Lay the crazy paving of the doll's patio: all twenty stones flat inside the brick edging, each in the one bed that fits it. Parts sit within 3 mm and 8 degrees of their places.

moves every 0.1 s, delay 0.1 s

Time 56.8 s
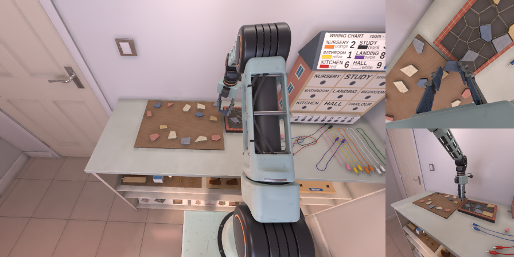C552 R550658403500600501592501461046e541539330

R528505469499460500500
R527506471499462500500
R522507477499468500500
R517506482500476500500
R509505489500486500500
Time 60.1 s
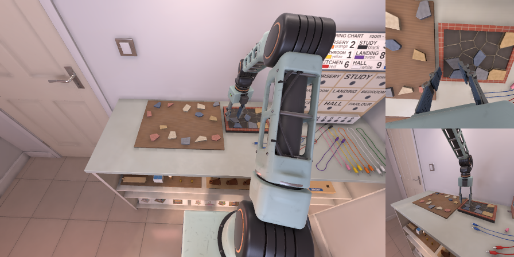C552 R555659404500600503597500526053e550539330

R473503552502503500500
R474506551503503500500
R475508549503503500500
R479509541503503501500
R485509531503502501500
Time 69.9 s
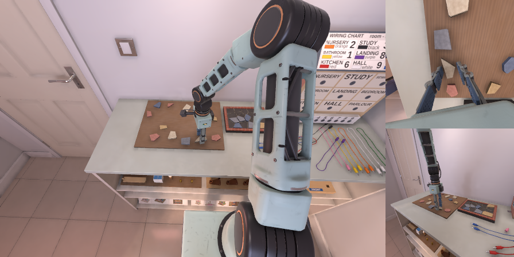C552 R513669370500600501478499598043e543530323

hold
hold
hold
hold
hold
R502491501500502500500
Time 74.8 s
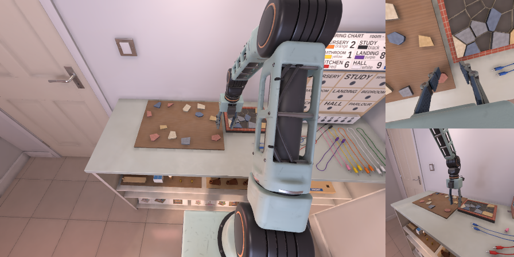C552 R543660380500600501600500497060e543527320

R478508477
R485506485
R491504493500500500500
R496502497
hold
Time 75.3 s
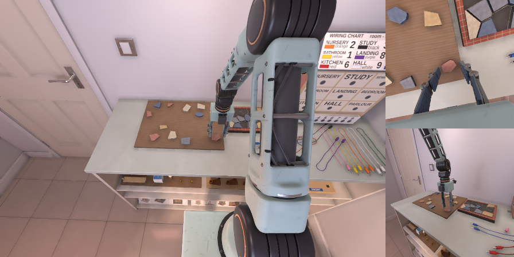C552 R534664371501600502600499497060e537524317

hold
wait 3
R500504500
R500509499
R500511500499501500500
R500510500
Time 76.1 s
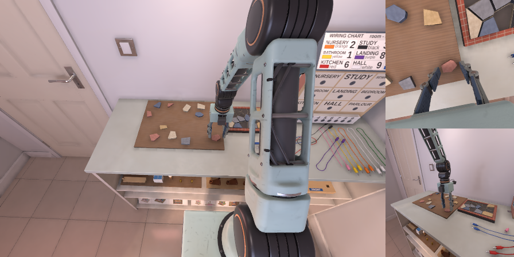C552 R534665371500600501600500497060e537525319

R500507500500500500500
R500504500
hold
hold
R500500500500500500483
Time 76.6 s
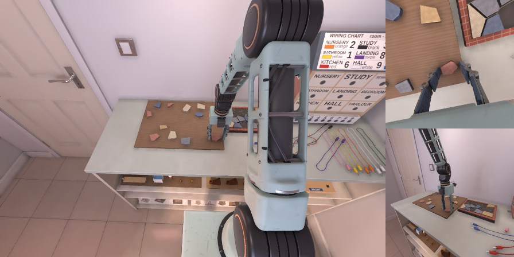C552 R534669371500600501600500496060e537527321

hold
hold
hold
hold
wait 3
R502491501
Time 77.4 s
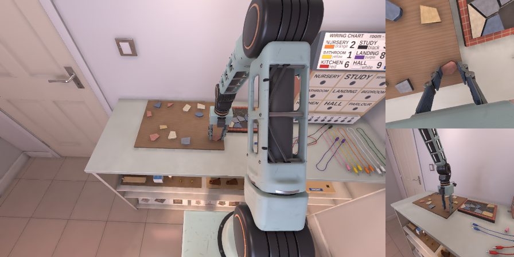C552 R534669371500600501600500496047e537527321

R505482504500502500500
R513479510500504500500
R522480516500507500500
R534485524500510501500
R543491531500512501500
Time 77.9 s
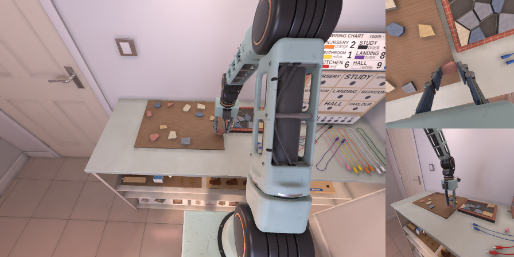C552 R541660376500600501599500489047e540524318

R549496536500514500500
R549500536500515499500
R550502536501515499500
R551503536501514500500
R549505536501514500500
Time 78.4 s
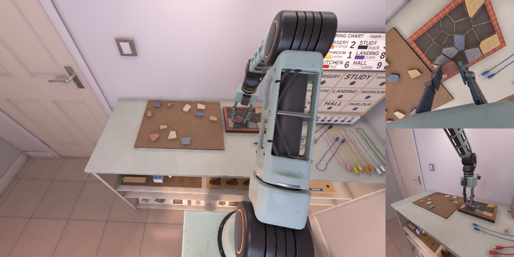C552 R571658397500600500592500460047e553538328

R547507534501514499500
R538508528501511499500
R528507520501508499500
R516504512502505499500
R507502506
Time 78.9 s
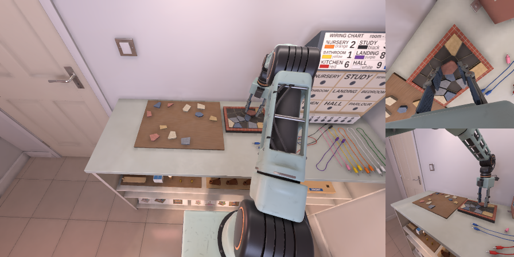C552 R589662410500600500583500444047e561555335

R502500502
R500500501500500500500
hold
hold
hold
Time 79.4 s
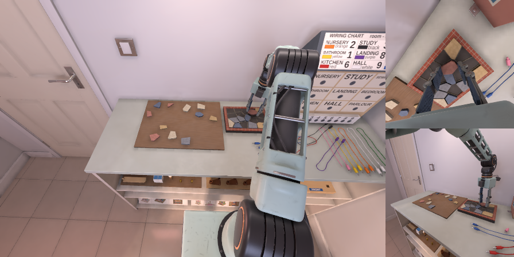C552 R590662411500600501583500444047e561555336

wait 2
R500503499
R500507498
R500508498
R499508499
R499505500
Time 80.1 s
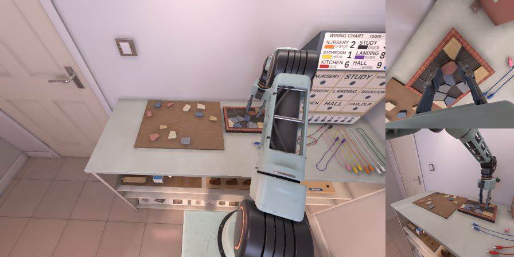C552 R589665410500600501583500444047e562556336

R500503500
hold
hold
R500500500500500500510
R500500500500500500507
hold
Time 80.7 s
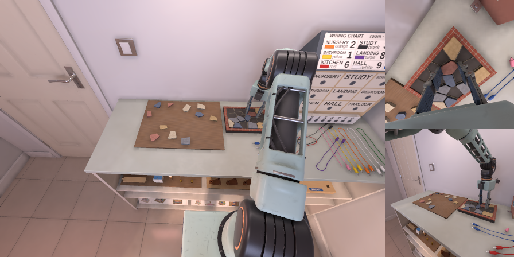C552 R589666410500600501583500444050e562556336

hold
R500499500
R498494501500499500500
R494489502
R485487504500497500500
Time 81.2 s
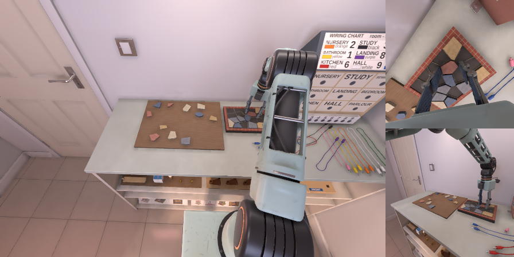C552 R589665410500600501583500444054e561556336

R475488506499494500503
R463490510499492500500
R453493514500490500500
R448497515500488500500
R445500515500488500500
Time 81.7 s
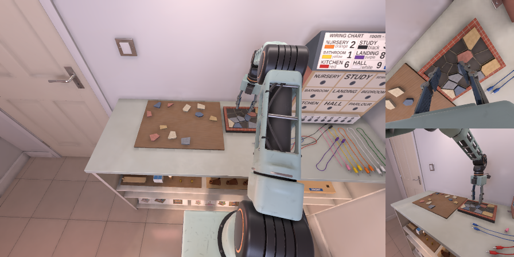C552 R573659415500600501589500454057e554553337

R446501515500488500500
R444500516500487500500
R445502515500488500500
R446504515500488500500
R447505515500488500500
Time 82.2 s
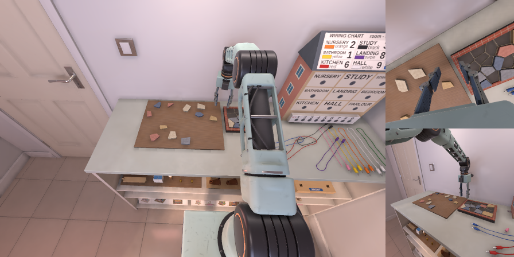C552 R543659423501600500597500476057e540559341

R450507514500489501500
R459509511500491501500
R471508508501494500500
R481506506501496500500
R491502503
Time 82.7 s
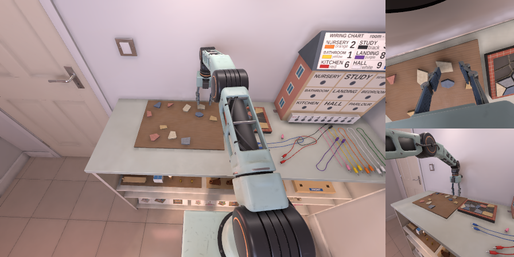C552 R519663430501600500600499494057e528574344

R498501501500499501500
hold
hold
hold
hold
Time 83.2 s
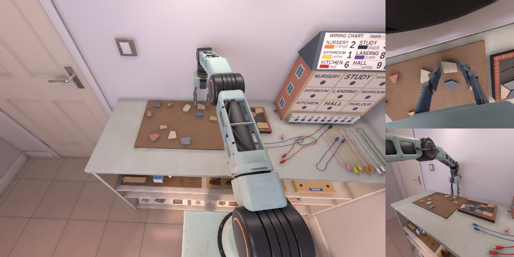C552 R517663431500600500600500496057e527577345

R500504501
R499509501501501500500
R499512501
R499510500
R500507500
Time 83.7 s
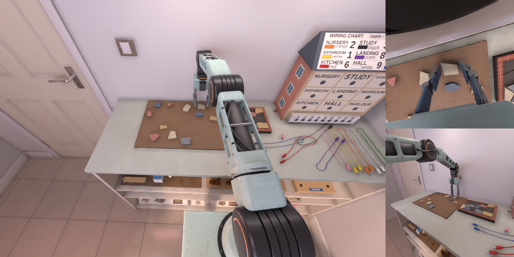C552 R517667431500600501600500495057e527578345

R500504500
hold
hold
R500500501500500500483
hold
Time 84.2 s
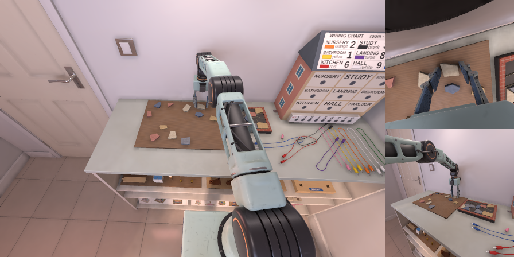C552 R517668431500600501600500496056e527579345

R500500500
hold
hold
hold
R502491499
R506482498
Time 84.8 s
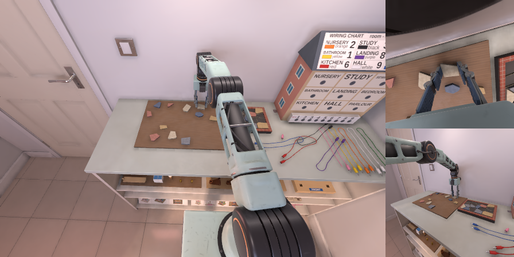C552 R517668431500600501600500496046e527578345

R515477495
R525480491500499500500
R537484487
R546489483499499500500
R552495482499499500500
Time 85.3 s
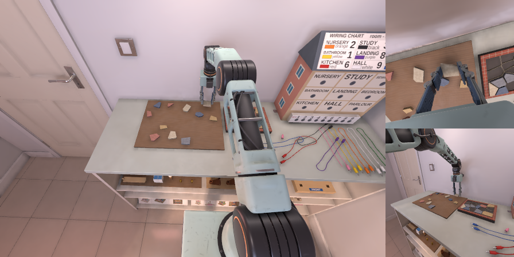C552 R530658426500600502600500497046e536560341

R554499482
R556500480500499500500
R554500480500498500500
R555499481
R555500481499499499500
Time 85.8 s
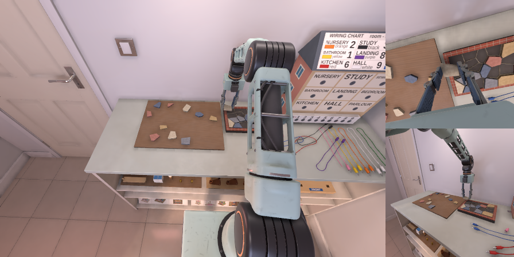C552 R556658417499600502600501499046e548551337

R555501481499499500500
R554502481
R553505482500499500500
R549507483500499499500
R541508485500499499500
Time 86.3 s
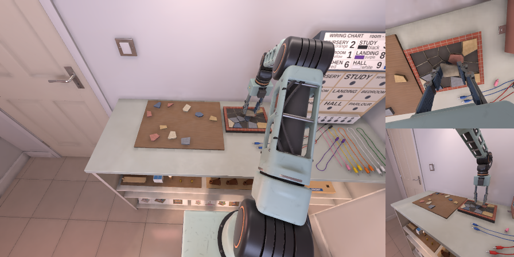C552 R589659406500600501600500501046e566548331

R530506489
R518504493
R509502497
hold
hold
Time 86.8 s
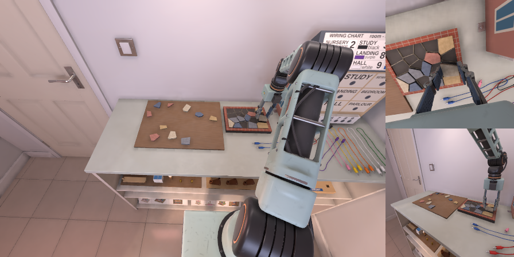C552 R601662401500600501600500502046e571550329

hold
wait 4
R500503501
R501506501
R500508501
R500508500
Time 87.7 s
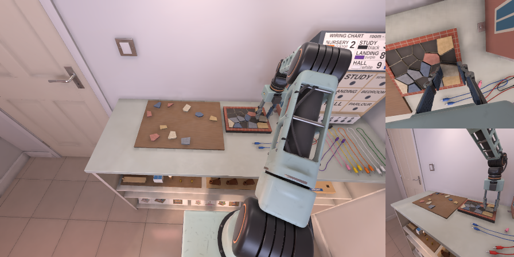C552 R601663401500600501600500502046e571551330

R500505500
R500503500
hold
R500500500
hold
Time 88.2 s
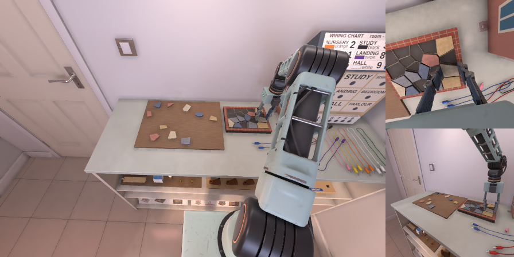C552 R601665402500600501600500502046e571552331

hold
R500500500499500500510
R500500500499500500506
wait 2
R499497500
R497492499
